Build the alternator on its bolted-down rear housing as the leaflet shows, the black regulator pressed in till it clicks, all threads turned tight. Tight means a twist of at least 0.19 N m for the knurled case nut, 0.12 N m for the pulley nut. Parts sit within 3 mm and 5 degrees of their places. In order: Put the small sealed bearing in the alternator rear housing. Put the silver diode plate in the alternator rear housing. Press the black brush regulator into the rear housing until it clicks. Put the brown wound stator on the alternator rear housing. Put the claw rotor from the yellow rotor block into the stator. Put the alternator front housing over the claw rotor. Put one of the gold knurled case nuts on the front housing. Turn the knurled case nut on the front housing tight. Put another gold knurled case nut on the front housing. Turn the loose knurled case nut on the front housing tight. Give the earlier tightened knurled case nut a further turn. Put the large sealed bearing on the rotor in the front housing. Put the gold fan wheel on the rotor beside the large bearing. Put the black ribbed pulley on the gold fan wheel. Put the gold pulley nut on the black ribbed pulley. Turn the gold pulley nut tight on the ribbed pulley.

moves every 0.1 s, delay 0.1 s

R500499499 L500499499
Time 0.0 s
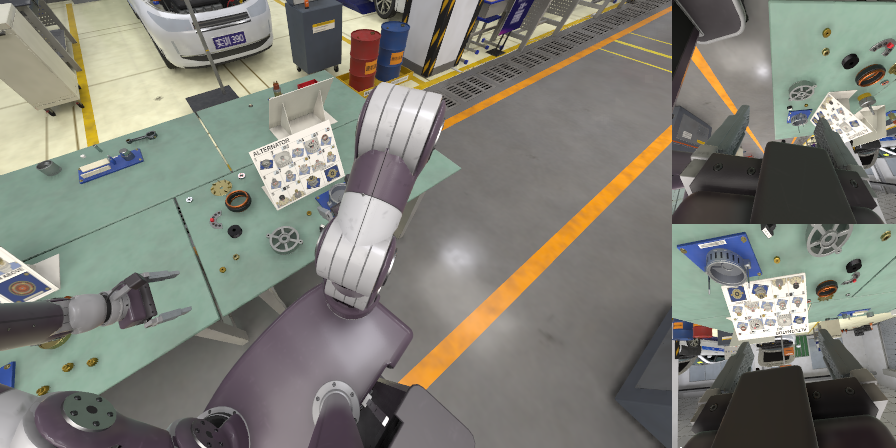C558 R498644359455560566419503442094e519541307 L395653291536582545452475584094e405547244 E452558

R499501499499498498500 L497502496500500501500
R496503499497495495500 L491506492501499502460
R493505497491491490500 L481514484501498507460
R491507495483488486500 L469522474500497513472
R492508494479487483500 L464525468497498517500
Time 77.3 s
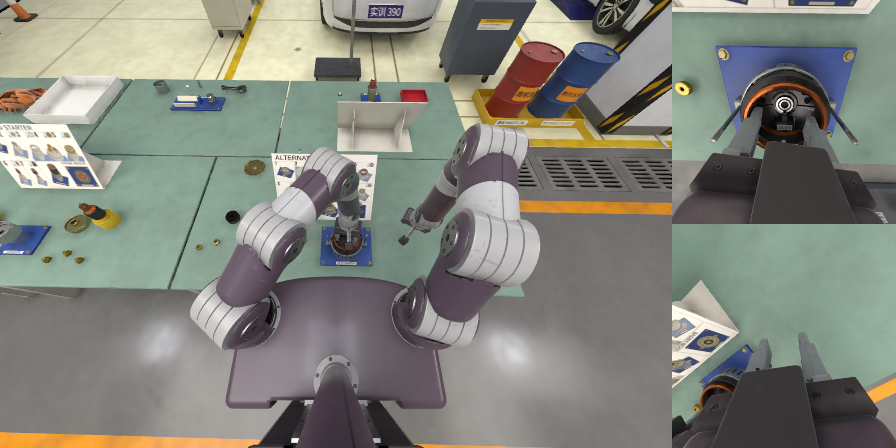C562 R573688349511592537587510451041e564565314 L511708343500600500598500481060e496583321 E500562

R523471490500508500500 L493452496510493492500
R515480493500506499500 L486450495517488487500
R507489497500503499500 L476453490515485488500
L469457486509483490500
L468464486506484492500
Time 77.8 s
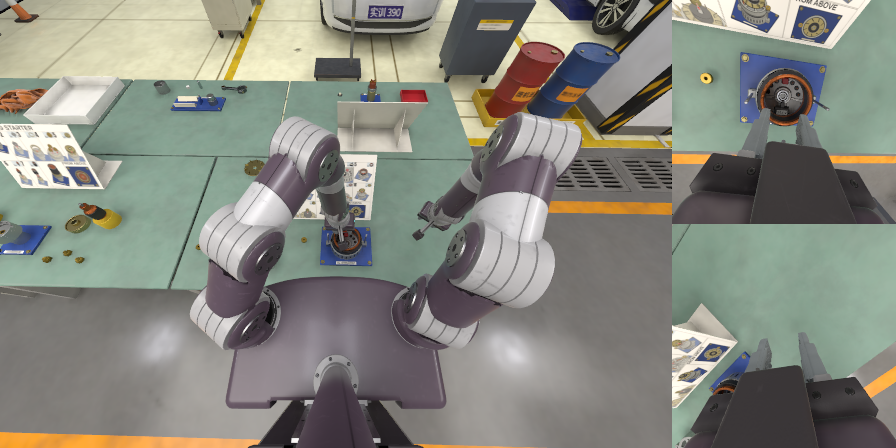C562 R582677346515592536581510442041e566557308 L503682341515596523599485498039e483558310 E500562

L470470487505486493500
L478478490504490496500
R499499498 L487486493502494499500
L494493496500497500500
hold
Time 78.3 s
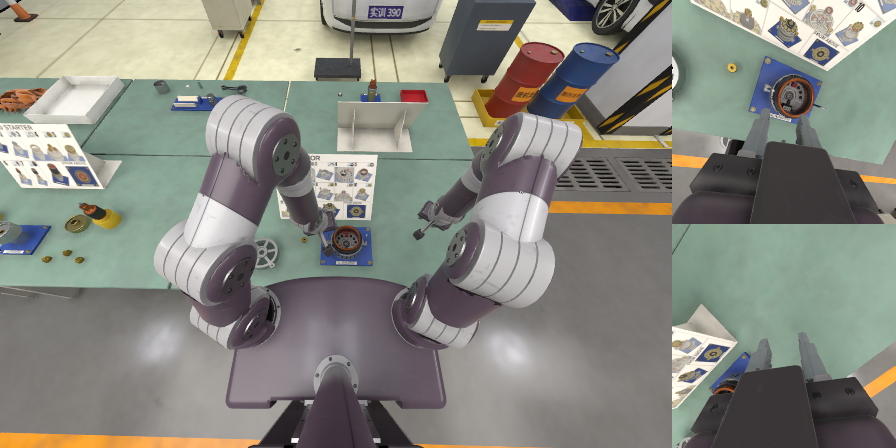C562 R582677346515592536581510442041e566557308 L492670336518593533596476516039e475548303 E500562

hold
hold
hold
hold
R498498498
hold
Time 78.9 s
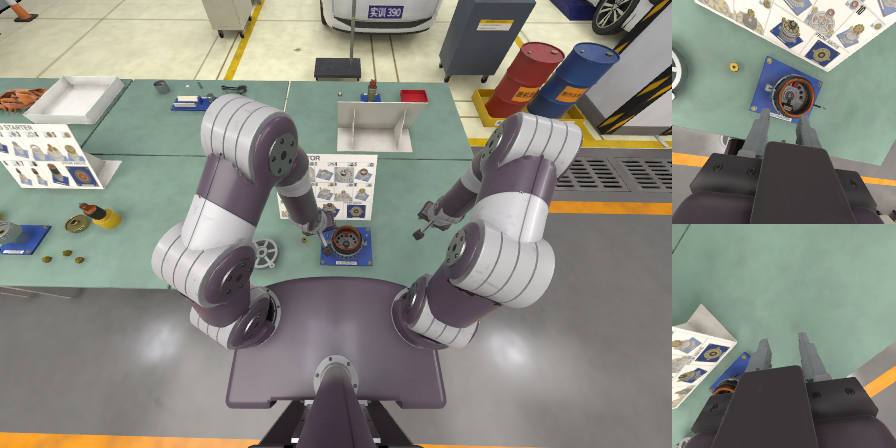C562 R582677346515592536581510442041e566557308 L492670336518593533596476516039e475548303 E500562

R499499499
hold
hold
B503500500
B512501500
B524503500
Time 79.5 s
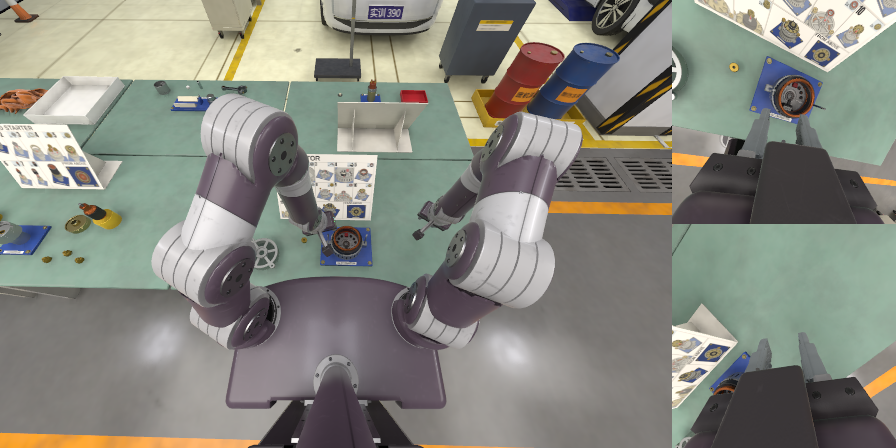C562 R582677347515592537581510442041e566557310 L492669336518593533596476516039e474548305 E500562

B536505500
B546506500
B553507501
B557508501
L499499498 B560508500
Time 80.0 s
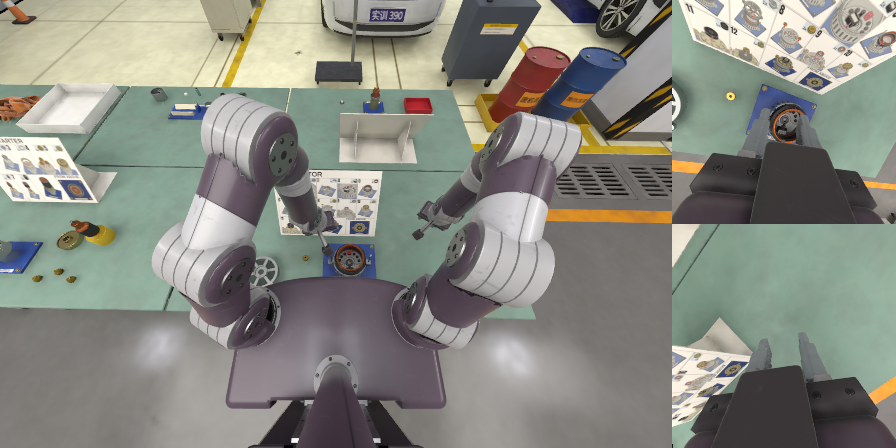C562 R582677346515592536581510442041e566557308 L492670336518593533596476516039e475548303 E500562

B557508500
B553507501
B546506501
B537505500
B525503500
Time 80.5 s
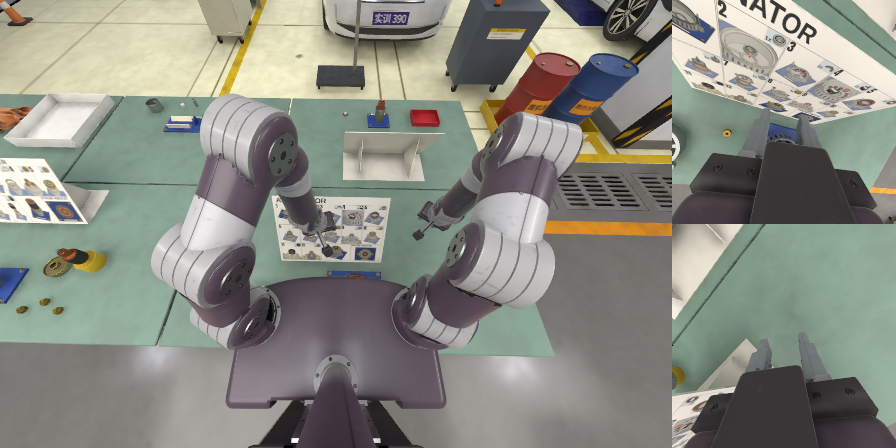C562 R582678345515592536581509442041e566557305 L492670334518593532596476516039e475548300 E500562

B513501500
hold
hold
hold
hold
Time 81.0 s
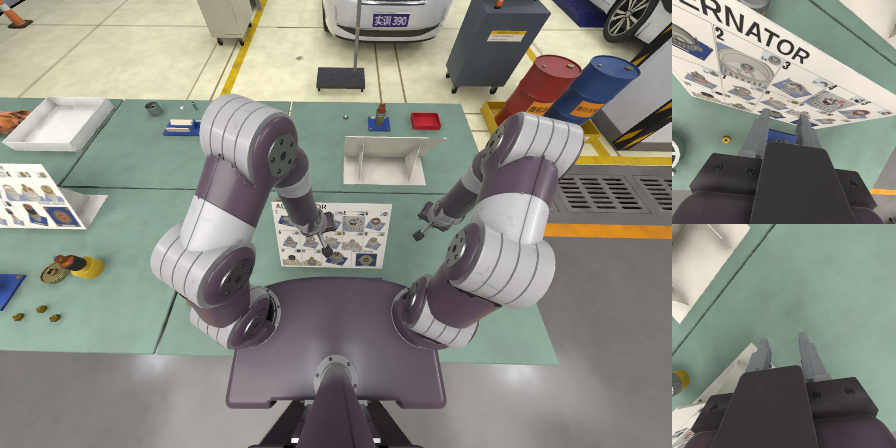C562 R582677346515592536581510442041e566557308 L492669335518593533596476516039e474548303 E500562

hold
hold
hold
hold
L497493503500498500500
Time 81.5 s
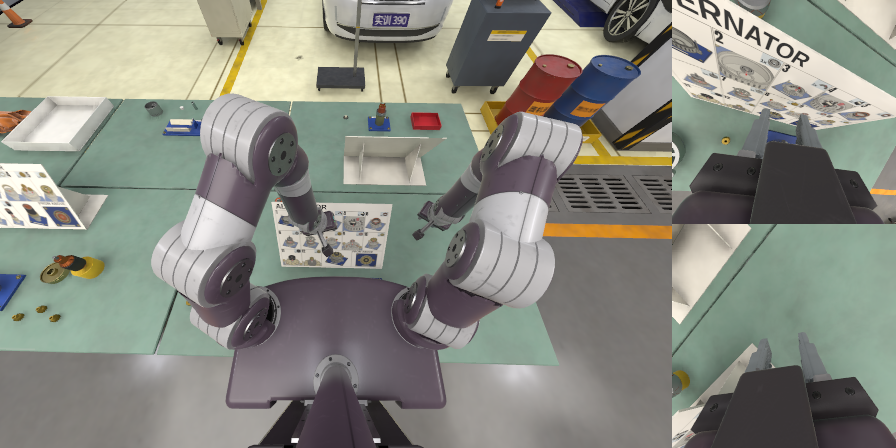C562 R582677346515592536581510442041e566557307 L492670335518593533596476516039e475548302 E500562

L494486511500496500500
L490475522500492499500
L486467532501488498500
L482466542502485497500
L478470548502483497500
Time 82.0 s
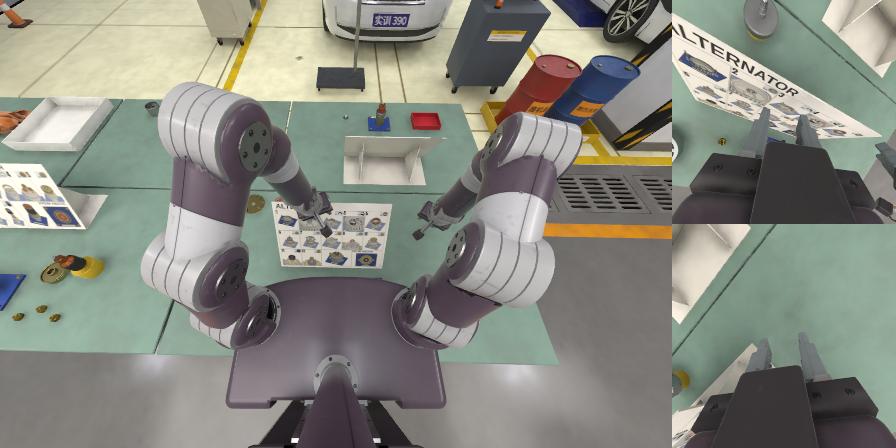C562 R582677346515592536581510442041e566557308 L487656350514592536591473532039e467541298 E500562

L476483554502482496500
L475499558502483496500
L475516556502484497500
L477529550500485497500
L478539542490487500500
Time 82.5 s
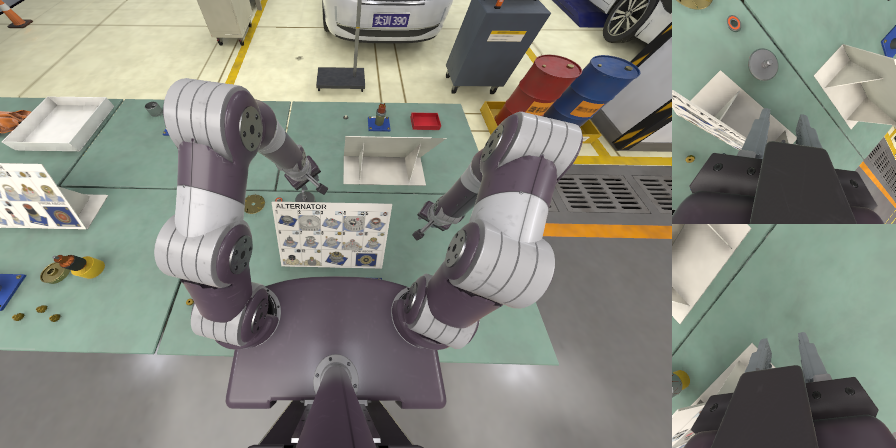C562 R582677346515592536581510442041e566557307 L475659379508591540575468558039e463551314 E500562

L479545534480488502500
L480548527475489503500
L482547521475490503500
L485538513483493502500
L490527506493496501500
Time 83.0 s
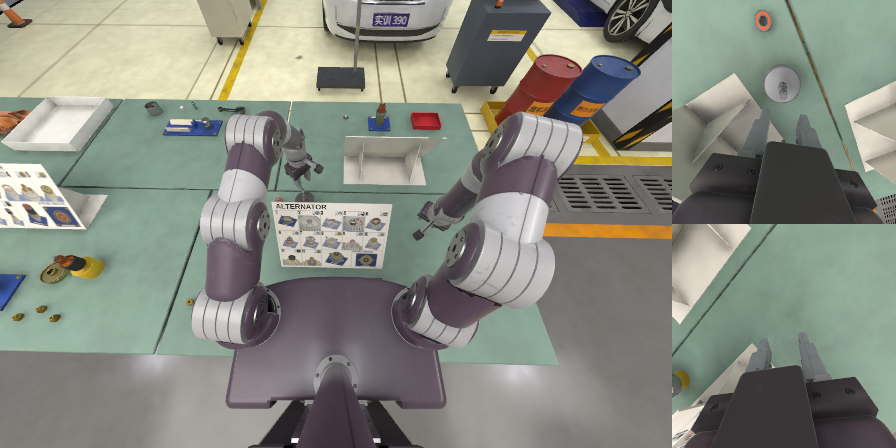C562 R582677345515592536581510442041e566557306 L466683392501600501563499577039e460582336 E500562

L495519501499498501500
L498515499
R500499499 L500509499
hold
hold
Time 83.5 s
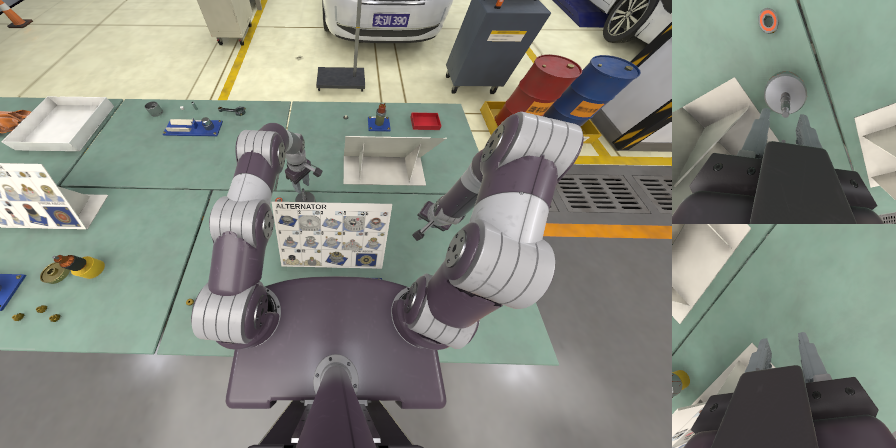C562 R582677346515592536581510442041e566557307 L464690393500600500562500579039e460589339 E500562

hold
hold
L500505500500499499500
L500513501
L500525500
L500533500500500500500
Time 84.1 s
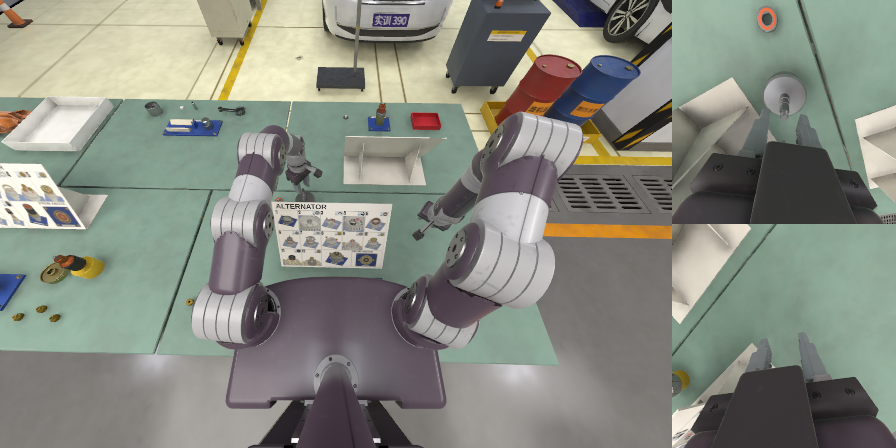C562 R582677346515592536581510442041e566557307 L464694394500600500561500579039e460594340 E500562

L500535499
L500531499
L500521499
L500512499
L499506499
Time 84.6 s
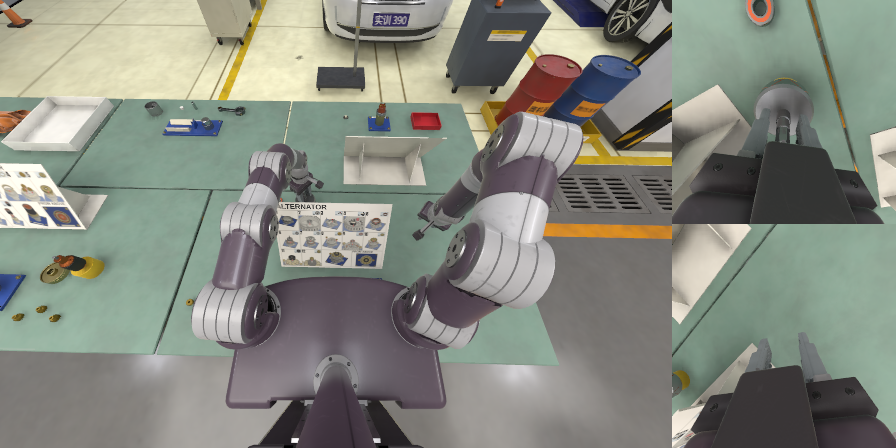C562 R582677346515592536581510442041e566557307 L465710393500600499561500579039e460607341 E500562

hold
hold
L500498499500500500461
hold
L500499499
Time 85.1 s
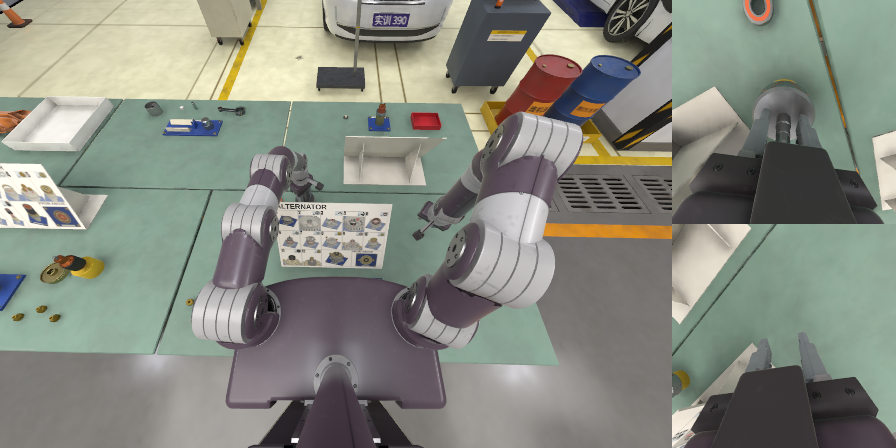C562 R582677346515592536581510442041e566557307 L464711393500600499561500579019e460608341 E500562

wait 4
L500496499
L500493499
L500485499
L500477499
L500471500
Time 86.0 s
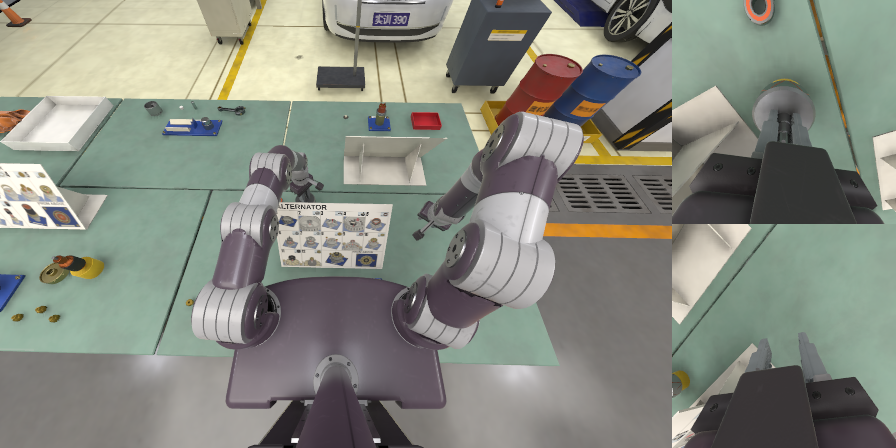C562 R582677345515592536581509442041e566557306 L465709392500600499561501579019e460604340 E500562

L500467499
L500473500
L500482501
hold
hold
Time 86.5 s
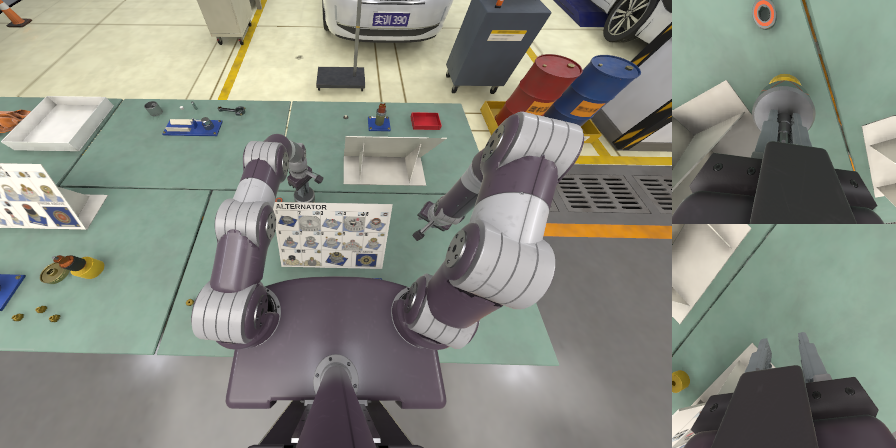C562 R582677345515592536581510442041e566557306 L465700393500600499561501579019e460597340 E500562

hold
hold
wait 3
L500493498
hold
hold
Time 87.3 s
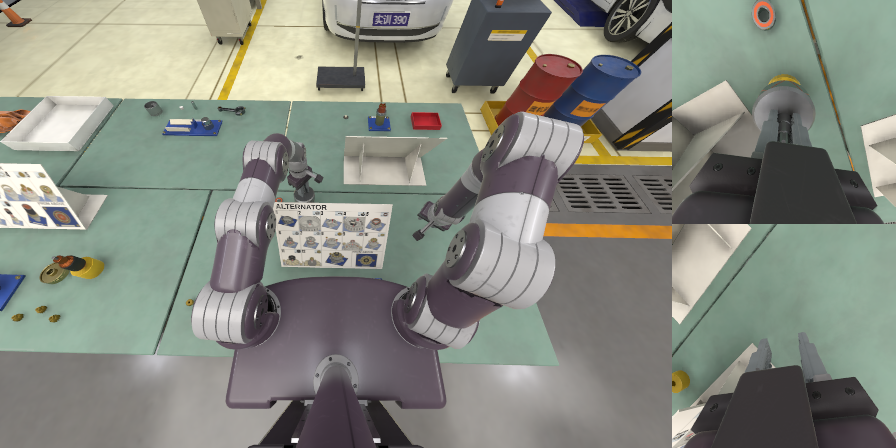C562 R582677345515592536581510442041e566557306 L465699393500600499561500579019e460597339 E500562

hold
L500490499
L500485499501500500500
L500477498
L500470497
L501462495500501500500
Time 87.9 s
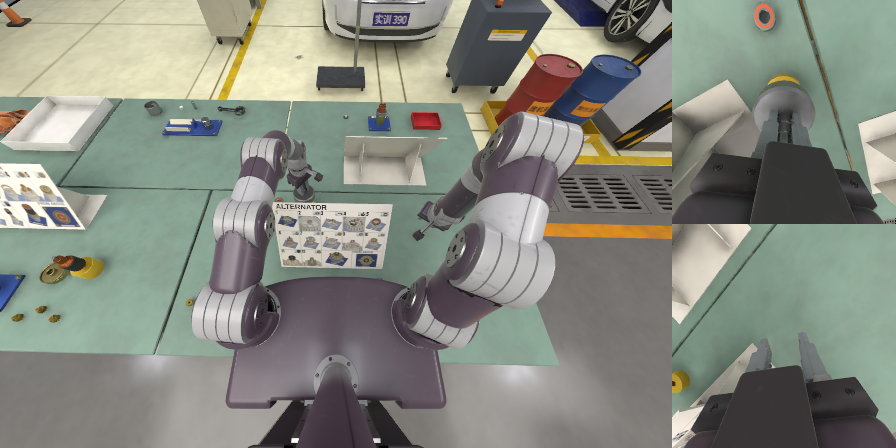C562 R582677345515592536581510442041e566557306 L465694392500600500561500579019e460590338 E500562

L502455493500502500500
L503447488500502500500
L504442483500503500500
L505441478500504500500
L505441473500505500500
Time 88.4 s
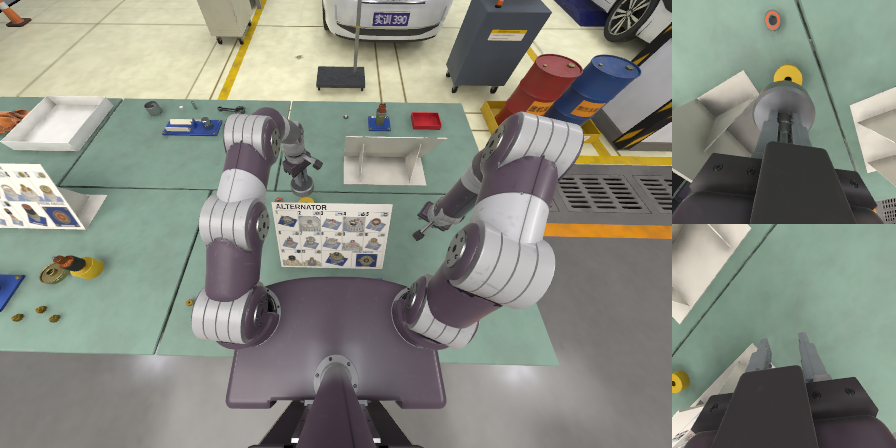C562 R582677345515592536581510442041e566557306 L466670387500600500565500576019e461568329 E500562

L507444468500505500500
L508446464500506500500
L509451460500507500500
L511455457500507500500
L513463453499508501500
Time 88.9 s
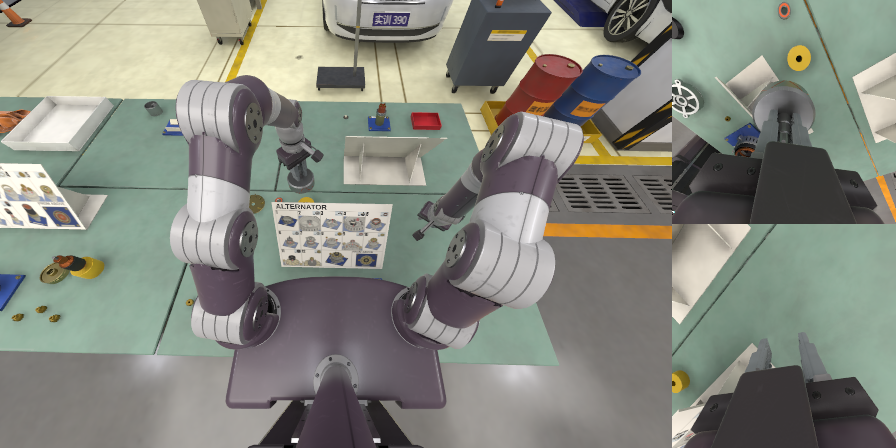C562 R582677345515592536581510442041e566557306 L471644369500600501573499569019e461545309 E500562

L515471452499509501500
L517484454499511500500
L518495458499511500500
L520508461499512500500
L523518464499514500500
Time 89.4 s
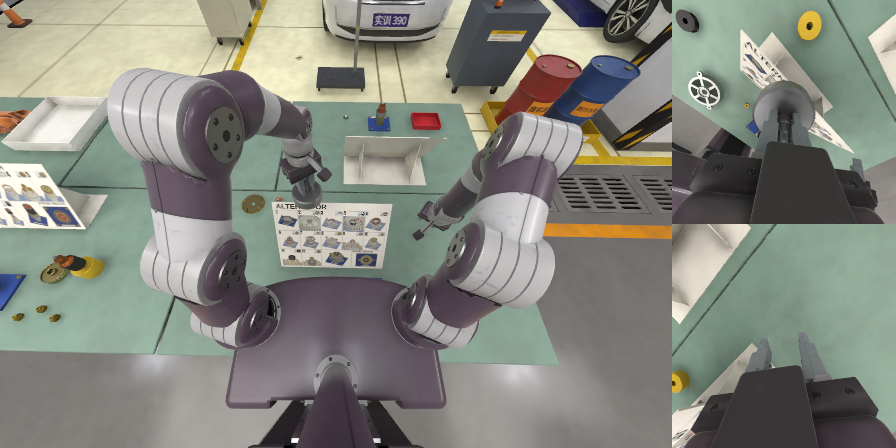C562 R582677346515592536581510442041e566557307 L480637347500600501584500554019e464537293 E500562

L526528467499515500500
L527533471499515500500
L524531476499513500500
L521527480499511500500
L517521484500509500500
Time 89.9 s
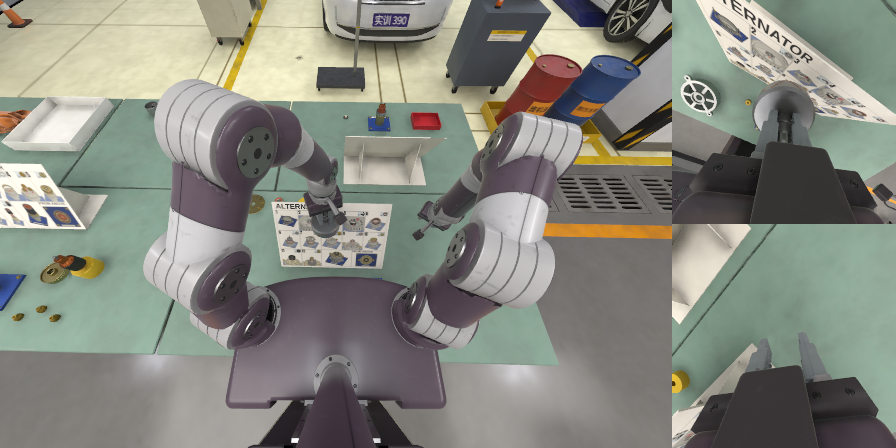C562 R582677346515592536581510442041e566557307 L494656332500600501595500531019e474542297 E500562

L513515487500507500500
L509507490500505500500
L505502493500503500500
hold
L499496498500501500500
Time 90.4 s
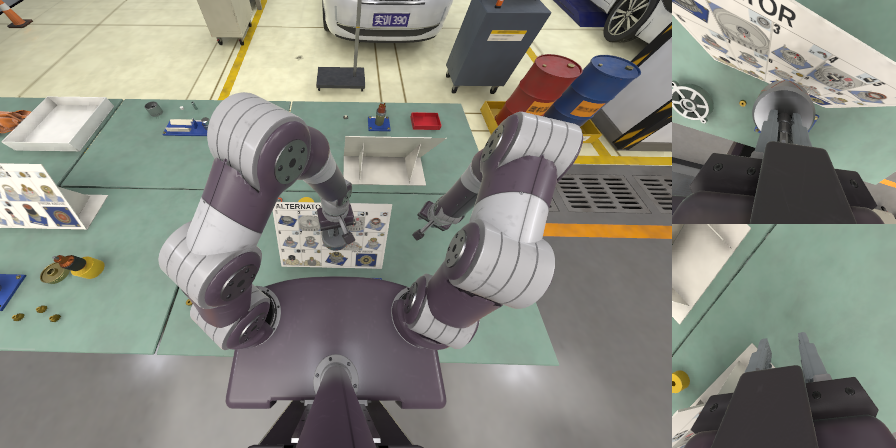C562 R582677346515592536581510442041e566557307 L500664327500600500598500521019e479546298 E500562

hold
hold
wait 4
L499495499
hold
hold
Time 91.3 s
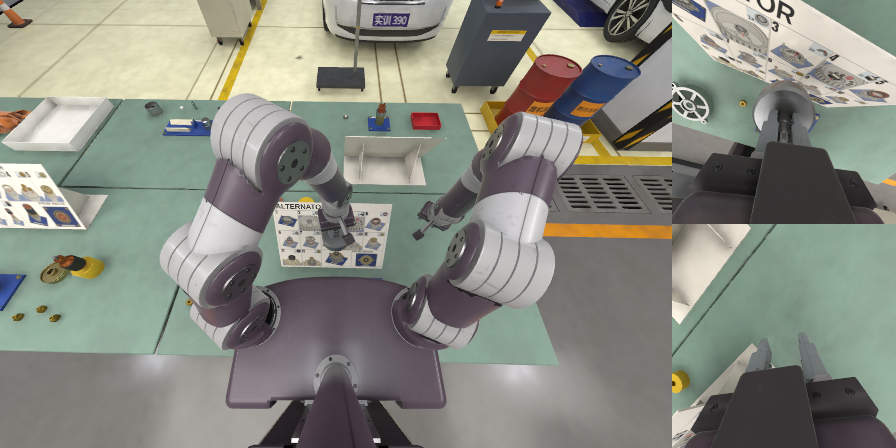C562 R582677346515592536581510442041e566557307 L500664327500600500598500520019e479546299 E500562

hold
B497500500
B488500500
L499494497500500500500 B476501499
B464501498
B453501498
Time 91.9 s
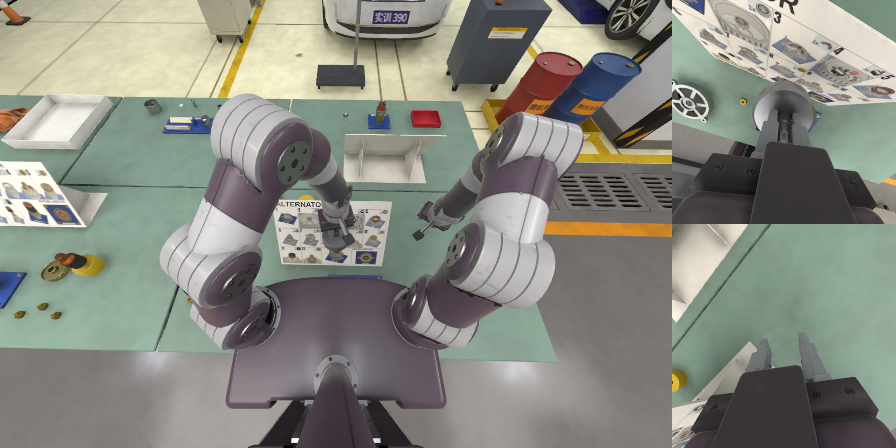C563 R582678344515592536581509442041e566557304 L500665326500600500598500520019e479546295 E500562

B445502498
B440502498
B437502498
B437502497
L499494500 B440502497
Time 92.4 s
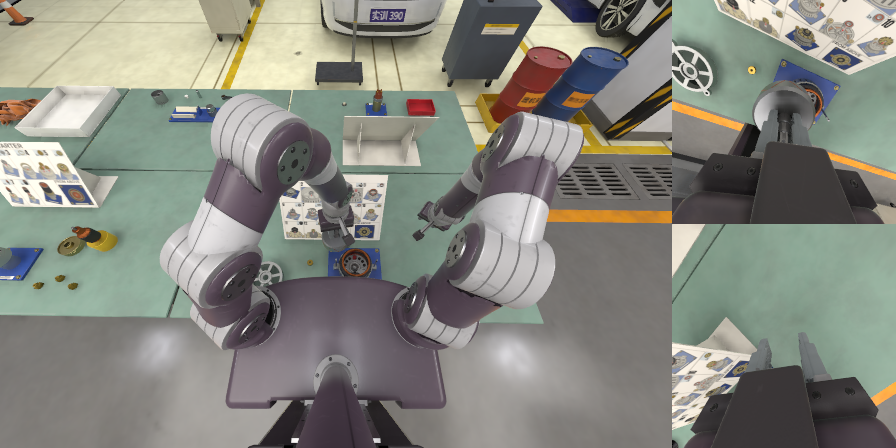C562 R582677346515592536581510442041e566557304 L500664327500600500598500520019e479546295 E500562

B445501498
B454501498
B465501498
B476501499
B489500500
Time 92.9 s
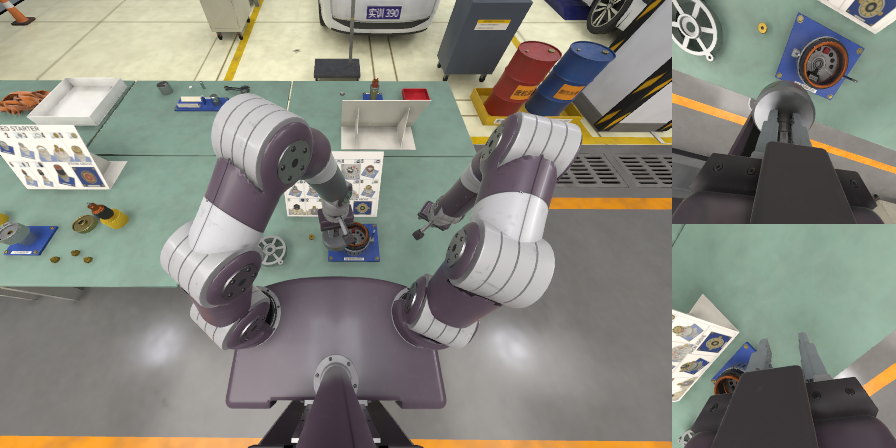C562 R582677347515592537581510442041e566557308 L500664328500600501598500520019e479546300 E500562

hold
hold
hold
hold
hold
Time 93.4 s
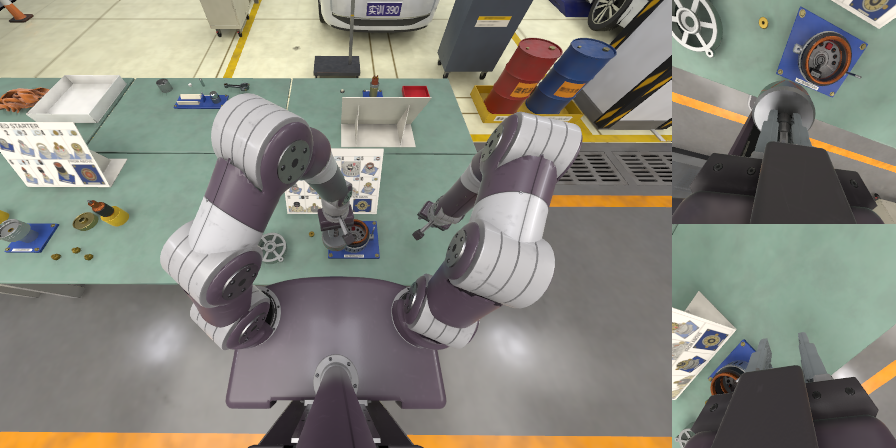C562 R582678346515592536581510442041e566557306 L500665327500600500598500520019e479546298 E500562

hold
hold
hold
hold
L501496501
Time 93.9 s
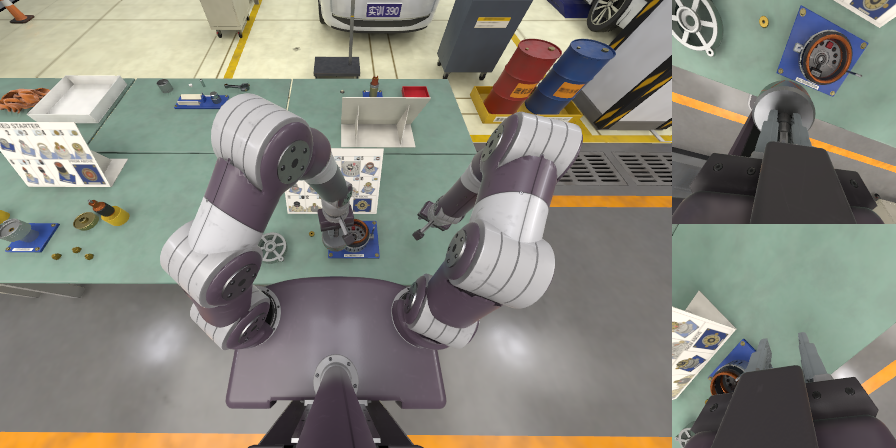C562 R582677346515592536581510442041e566557307 L500664327500600500598500520019e479546299 E500562

L503499504
L508504510
L512509517
L518514524
L522518528500501500500
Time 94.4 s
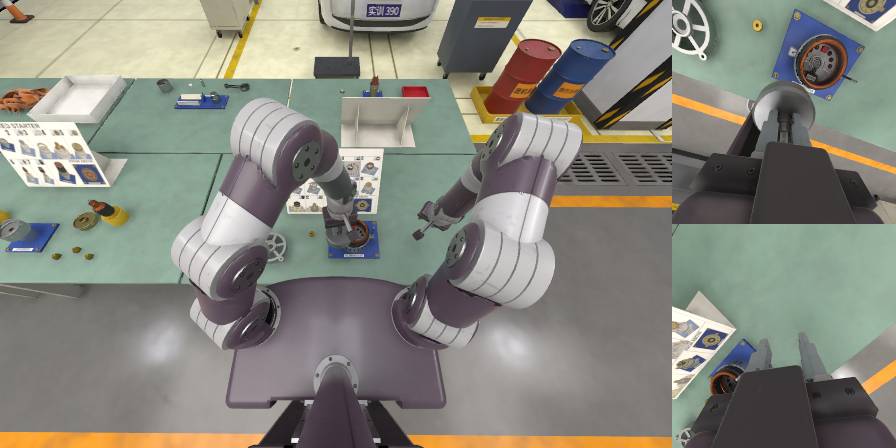C562 R582677346515592536581510442041e566557307 L504670334500600500598500520019e485554306 E500562

L525520530501502499500
L525521529501502499500
L520518524
L515514518
L509510511
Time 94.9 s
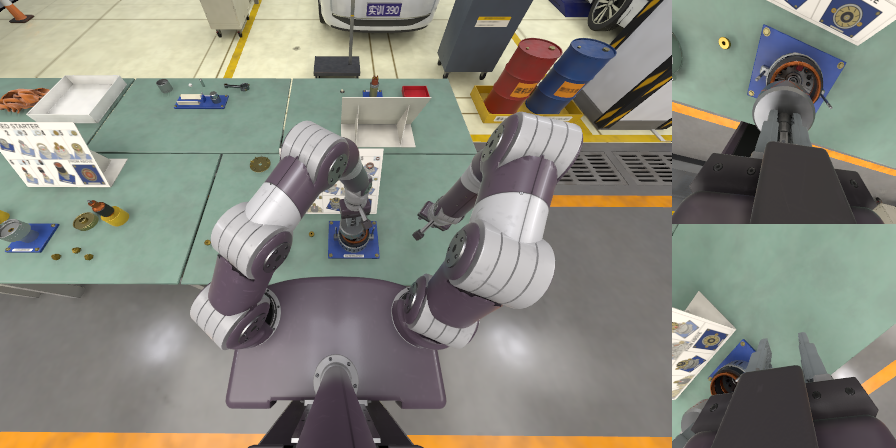C562 R582678345515592536581510442041e565557306 L516684349500600499598500518019e493571316 E500562

L505506506
L502504502
L500502499
L499499498
hold
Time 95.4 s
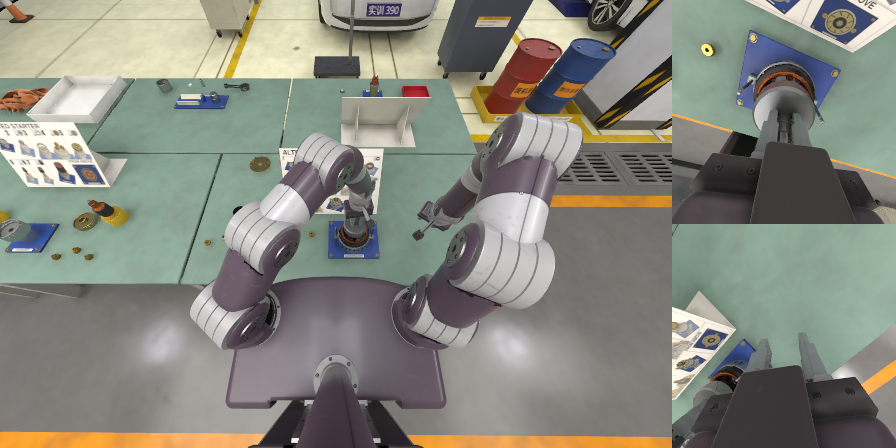C562 R582677345515592536581510442041e566557307 L519690351500600500598500518019e495576318 E500562

hold
hold
L499493499
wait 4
L500497498
L500501497501501500500
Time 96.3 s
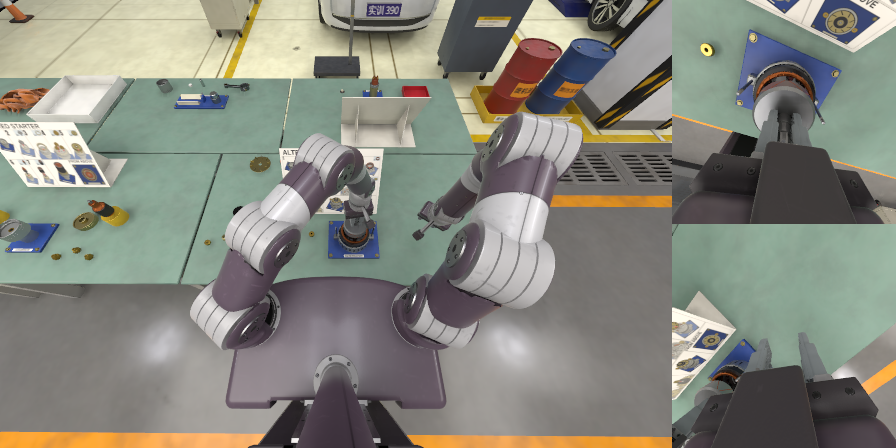C562 R582677346515592536581510442041e566557307 L519691351500600500598500518019e495576318 E500562

L499505498
L499507499
L499508498
L499508498
L499509498
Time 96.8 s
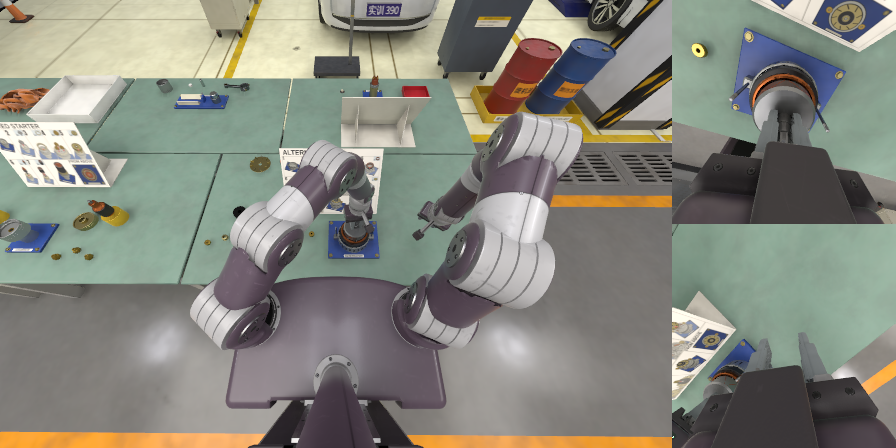C562 R582677345515592536581510442041e566557307 L519698351500600500599500517019e496582320 E500562

L499509499
L499508499
L499504499
L499502499
L499501499
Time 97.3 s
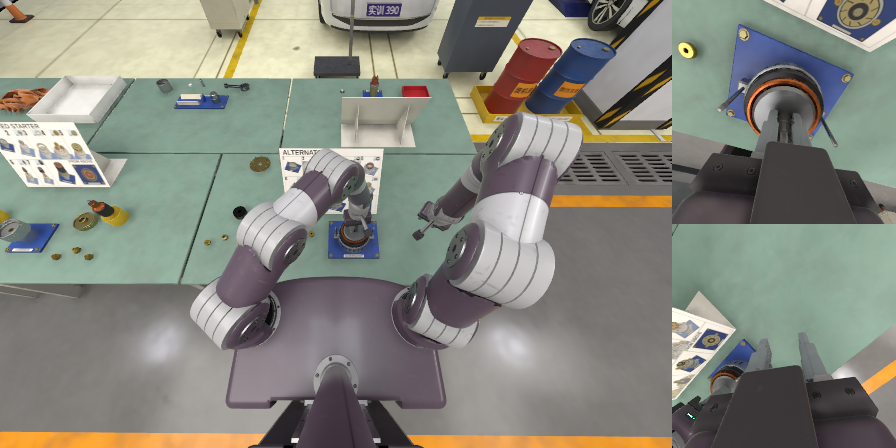C562 R582677345515592536581510442041e566557307 L519705351500600500599500517019e497588321 E500562

L499501499
L500500499
hold
hold
hold
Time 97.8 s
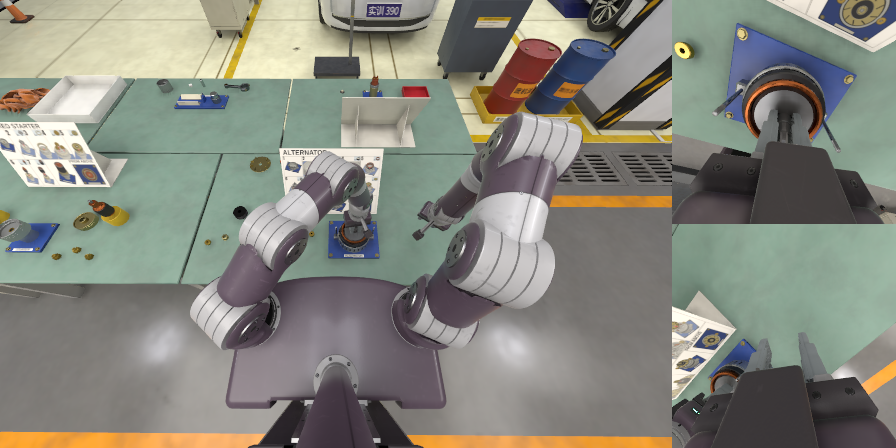C562 R582677346515592536581510442041e566557307 L519707352500600501599500517019e498589322 E500562

L499503499500500500514
hold
hold
hold
hold
hold
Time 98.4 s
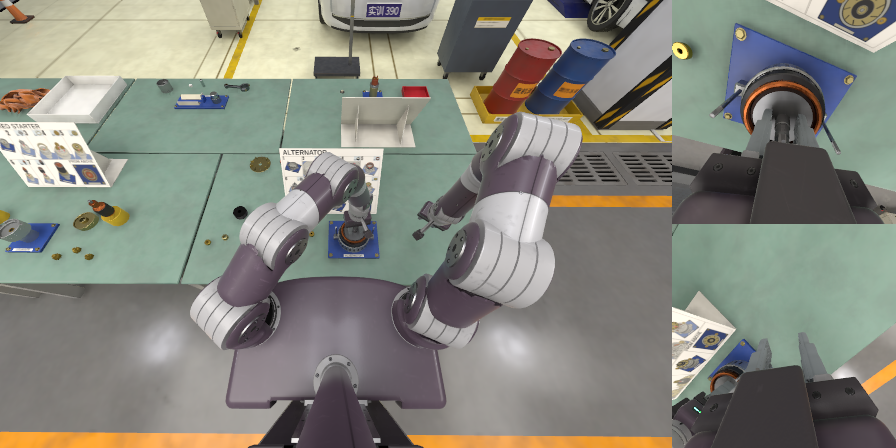C562 R582678346515592536581510442041e566557307 L519707352500600501599500517034e498590322 E500562

L498493498
L499487499
L500485505501499499500
L499485512502497498534
L492483524507495495500
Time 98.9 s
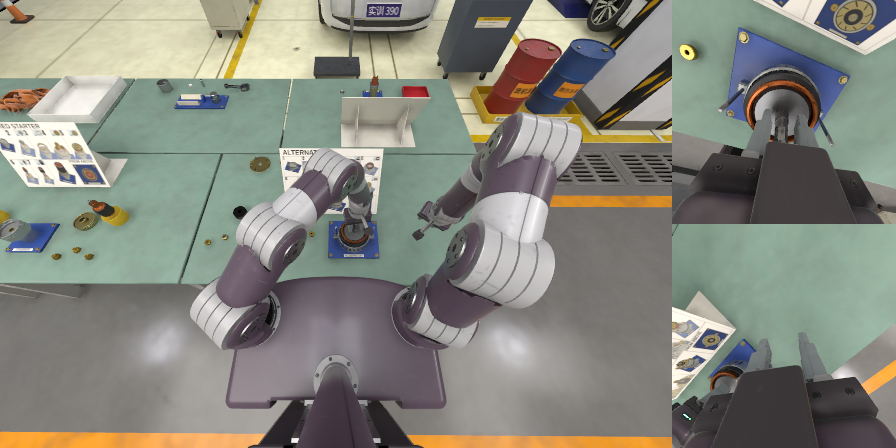C562 R582677346515592536581510442041e566557307 L519702354501600502598498519054e496586322 E500562

L486482533512493492500
L481488526513493491500
L478493514513493493500
L478495509512494494500
L479495508511495493500
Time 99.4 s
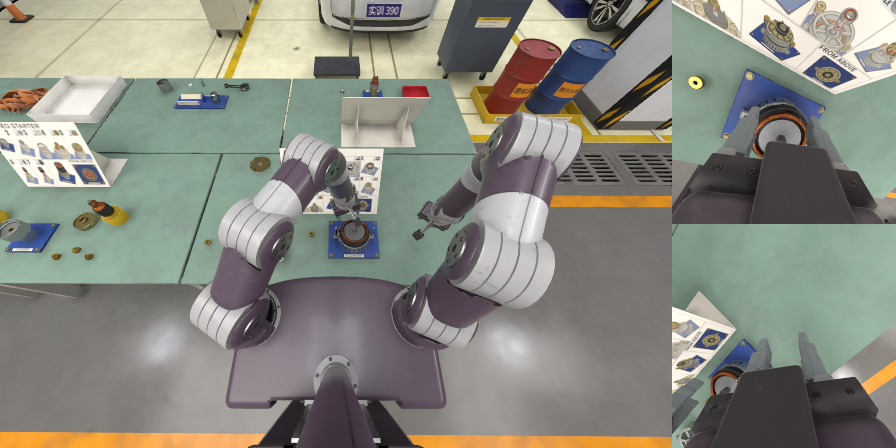C562 R582677346515592536581510442041e566557307 L510696366513596525594480529067e487579323 E500562

L470498505511493494500
L455501500509489496500
L443504493506487498500
L441507485502487499500
L443509480499487501500
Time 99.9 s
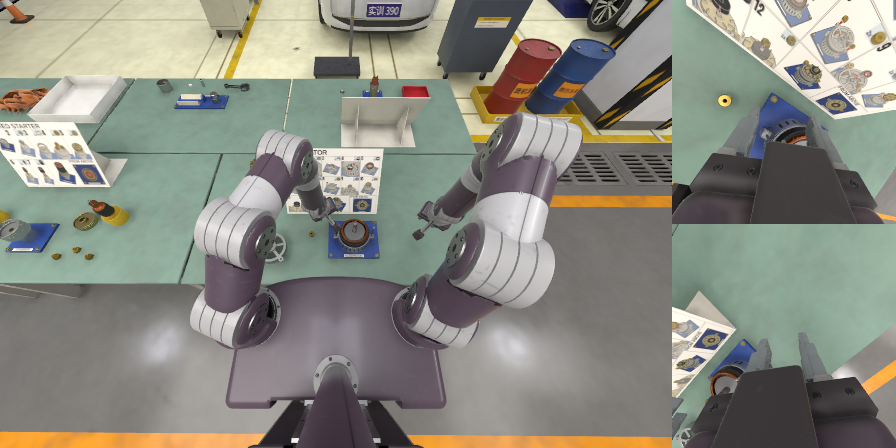C562 R582677346515592536581510442041e566557307 L486698365514591540585468542067e473578325 E500562

L445510476498486501500
L446511473497486501500
L446511470494485502500
L446511468489484502500
L447510466481482501500
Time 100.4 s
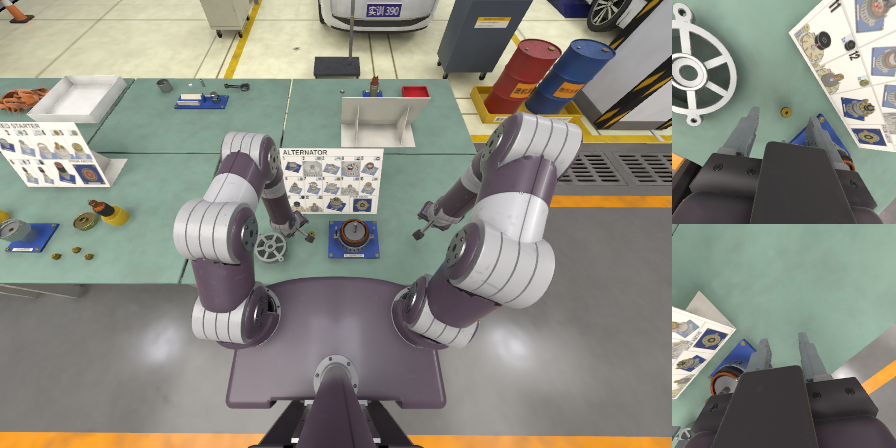C562 R582677346515592536581510442041e566557307 L457704350502594533571475566067e455580327 E500562

L451508469477483500500
L460504479481486500500
Re500500501 L466501486486487499500e474501494
Re500500500 L471500490489488499500e475501504
L476501494493491499500
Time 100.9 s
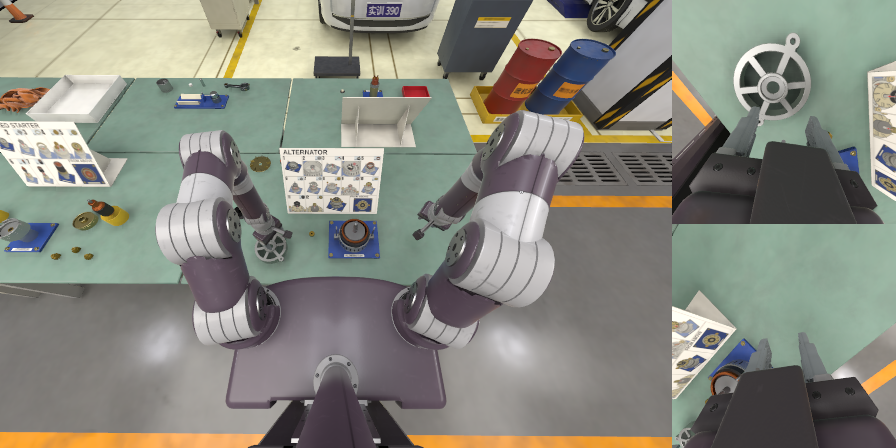C562 R582677346515592536581510442041e566557307 L436706339499600503549497587067e438580328 E500562

L483504499497494499500
L492508500
L498508500
L500504500
hold
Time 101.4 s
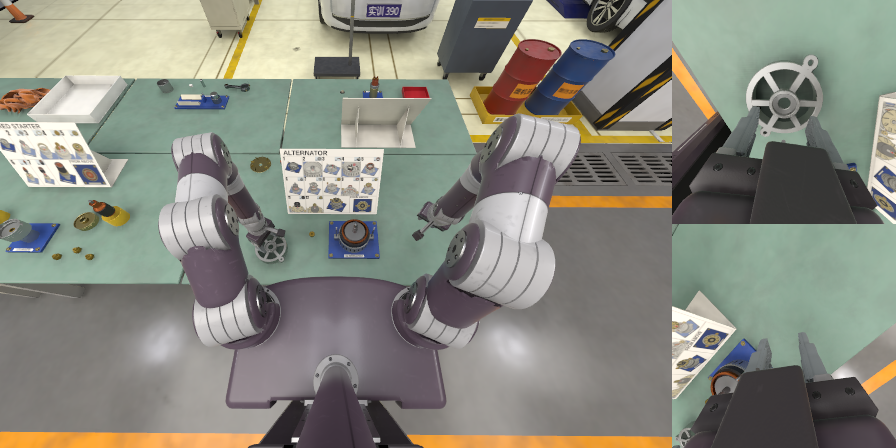C562 R582678346515592536581510442041e566558307 L431711339500600500545500589067e434584330 E500562

hold
hold
L500500499
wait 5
L500499500
hold
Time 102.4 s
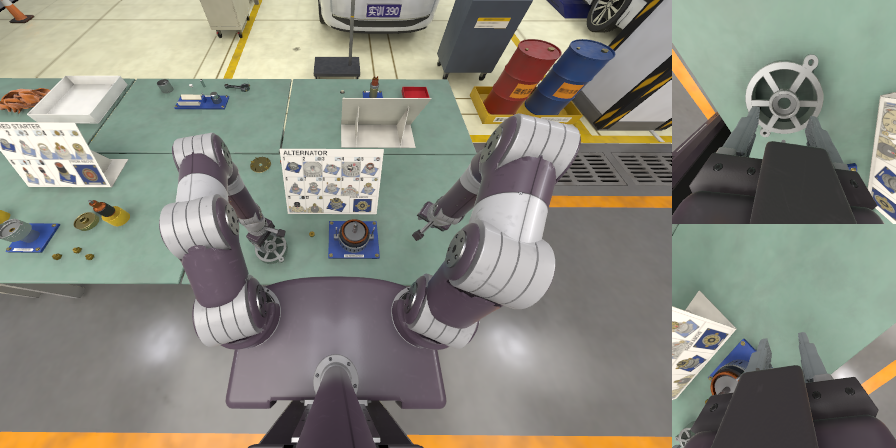C562 R582678346515592536581510442041e566558307 L431711339500600500545500589067e434584330 E500562

hold
L499505500500500500500
Re500500499 L498511500e496511508
L497517500e496517510
L497521500e496521508
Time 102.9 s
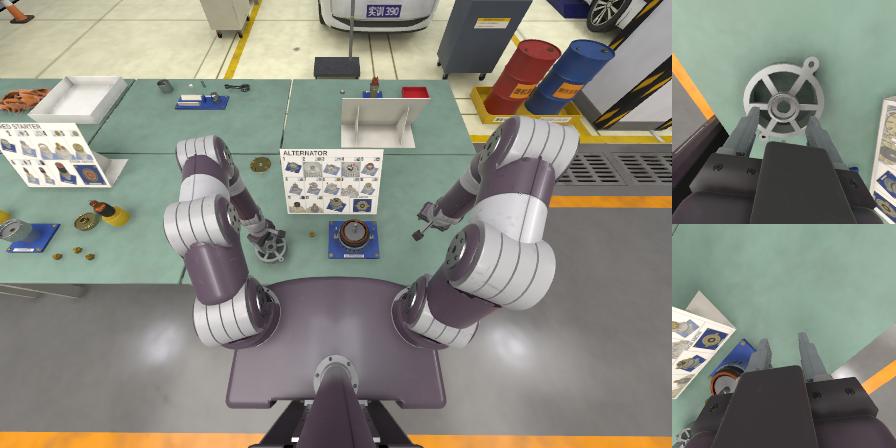C562 R582678346515592536581510442041e566558307 L430716340500600500545500589067e433589333 E500562

L499517500
L500510500
hold
L500500499
L500500499500500500460
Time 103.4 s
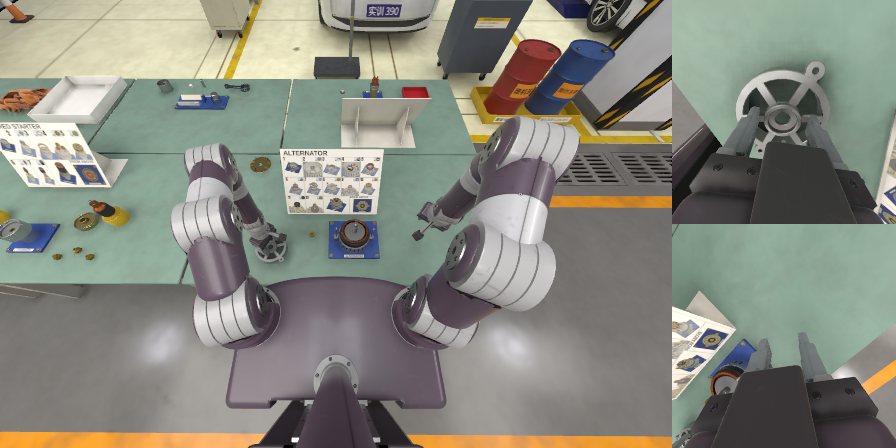C562 R582678346515592536581510442041e566558307 L430721340500600500545500589067e432594334 E500562

L500500499500500500460
L500499499500500500460
L500499499500500500490
L500499499500500500490
L500499499500500500490
hold
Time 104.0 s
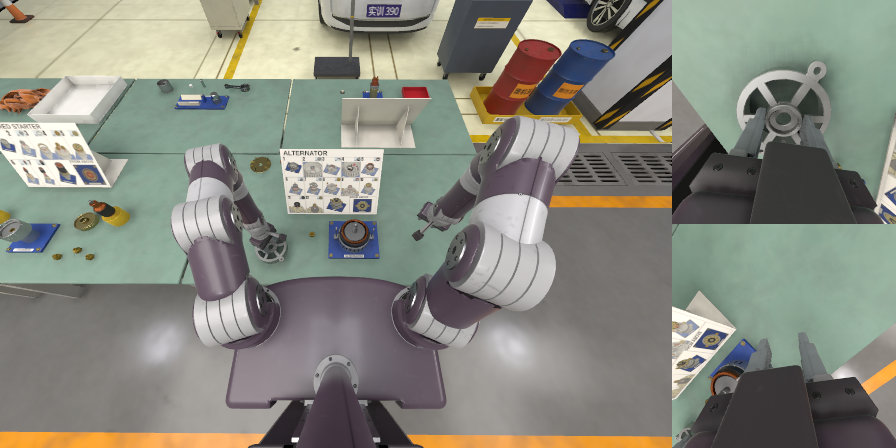C562 R582678346515592536581510442041e566558307 L430721340500600500545500589051e432594334 E500562

hold
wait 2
L500493499
L502487500
L509483502502506500500
L519480505503513501500
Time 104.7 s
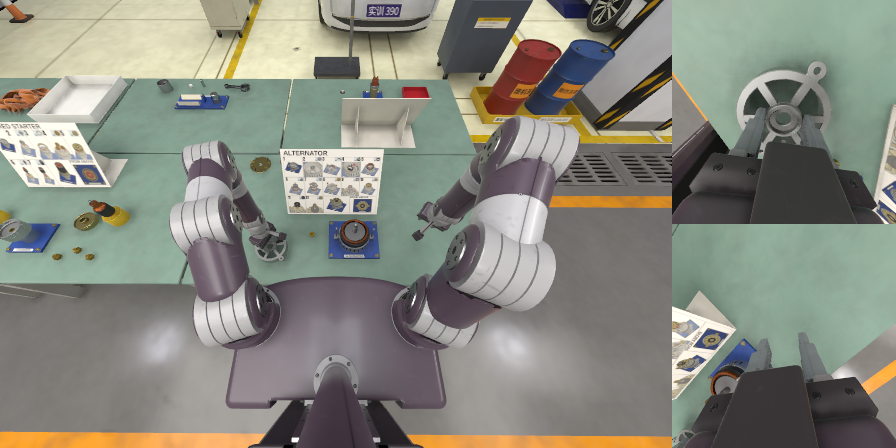C562 R582678346515592536581510442041e566558307 L432717340500600501548499588051e434590333 E500562

L531475508506522502500
L541469510510531503500
L547466509512537503500
L550464508511540503500
L551464504507543504500
